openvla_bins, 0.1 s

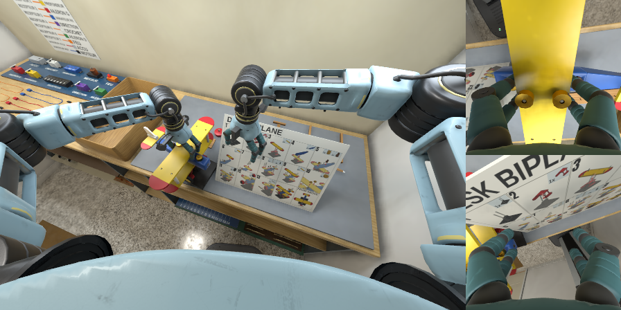R 35 -27 537, 0 54 84, 76 55 -35, 88, tips 18 -52 131, 19 52 131, -19 52 131, -19 -52 131. L -179 -22 624, 1 54 84, -89 -38 25, 62, tips 18 39 130, 19 -40 131, -19 -40 131, -19 39 131. Base. Head 5 57. Camera 692, 0 -54 -84

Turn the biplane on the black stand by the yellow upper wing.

128 128 128 128 128 128 200 128 128 128 128 128 128 128 128 128 128 128 128 128 127 127 128 128 128 109 128 128 128 128 128 128 128 128 128 128 128 128 128 128 128 128 128
